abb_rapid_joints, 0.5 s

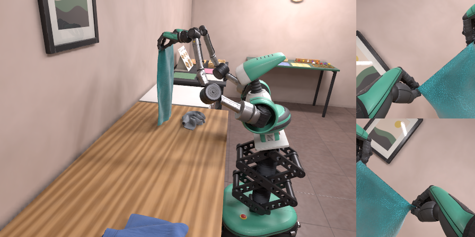R joints 126 26 -41 68 54 -77 17, 673 -156 1326, 61 18 -77, 74 20 64, 0, tips 15 44 124, 22 53 127, 4 44 122, -12 47 122, -28 49 109. L joints 126 14 -38 64 43 -80 21, 675 79 1327, 61 -15 -78, -75 20 -63, 0, tips 16 -42 125, 22 -52 126, 5 -50 125, -12 -47 122, -28 -49 110. Torso joints 121. Base. Camera 261 1580 1540, 18 -90 -39, -98 -21 3
T_ROB_R: MoveAbsJ [126.0,26.2,-41.0,68.1,54.1,-77.0,16.8], vmax, fine, tool0;
T_ROB_R: g_MoveTo 0.0;
T_ROB_R: Set_thumb [15.0,44.5,123.9];
T_ROB_R: Set_index [22.5,53.2,126.6];
T_ROB_R: Set_middle [3.8,43.8,121.8];
T_ROB_R: Set_ring [-12.5,46.9,121.8];
T_ROB_R: Set_little [-27.9,49.3,109.1];
T_ROB_L: MoveAbsJ [126.2,13.9,-38.4,64.5,42.7,-79.9,20.7], vmax, fine, tool0;
T_ROB_L: g_MoveTo 0.0;
T_ROB_L: Set_thumb [15.9,-41.7,124.9];
T_ROB_L: Set_index [22.0,-52.4,126.3];
T_ROB_L: Set_middle [5.3,-50.3,125.3];
T_ROB_L: Set_ring [-12.3,-46.7,121.9];
T_ROB_L: Set_little [-27.6,-48.9,109.6];
Set_torso [121.3];
Set_base [0.0,0.0,0.0];

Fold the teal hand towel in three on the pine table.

T_ROB_R: MoveAbsJ [127.8,24.3,-40.4,64.2,52.6,-72.8,15.4], vmax, fine, tool0;
T_ROB_R: Set_thumb [20.8,79.7,103.7];
T_ROB_R: Set_index [18.1,27.5,114.0];
T_ROB_R: Set_middle [4.6,40.4,119.8];
T_ROB_R: Set_ring [-12.5,47.4,121.7];
T_ROB_R: Set_little [-27.8,49.2,109.1];
T_ROB_L: MoveAbsJ [128.1,12.5,-37.9,60.3,41.2,-75.0,19.3], vmax, fine, tool0;
T_ROB_L: Set_thumb [20.6,-81.2,102.8];
T_ROB_L: Set_index [17.8,-27.3,113.9];
T_ROB_L: Set_middle [4.7,-40.3,120.1];
T_ROB_L: Set_ring [-12.3,-47.4,121.9];
T_ROB_L: Set_little [-27.6,-48.8,109.6];
Set_base [0.1,-0.1,0.0];
